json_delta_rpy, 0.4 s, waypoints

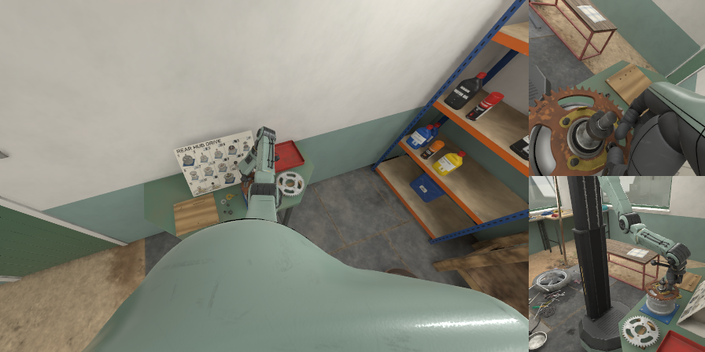R 621 -78 148, 2 -8 -100, -33 94 -9, 4, tips 23 38 129, 25 72 131, 8 51 82, -13 49 73. Base. Head -14 58. Camera 97 -17 993, 52 -13 -84, -24 -97 0

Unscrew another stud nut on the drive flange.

{"arm": {"position": {"x": 0.9, "y": -3.0, "z": -4.4}, "rotation": {"roll": 0.3, "pitch": -0.5, "yaw": -38.2}, "thumb": {"thumb_x": 0.0, "thumb_y": 1.1, "thumb_z": -0.5}, "index": {"index_x": -0.2, "index_y": 2.0, "index_z": 0.1}, "middle": {"middle_x": 0.0, "middle_y": 1.0, "middle_z": 7.0}, "ring": {"ring_x": 0.0, "ring_y": -0.6, "ring_z": 6.1}}}
